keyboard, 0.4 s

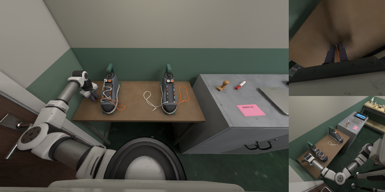R -381 590 455, -1 100 0, 45 0 89, 15. Base. Camera 602, 0 77 63, 100 0 0

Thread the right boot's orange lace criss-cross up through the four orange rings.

> d12 f2 s6
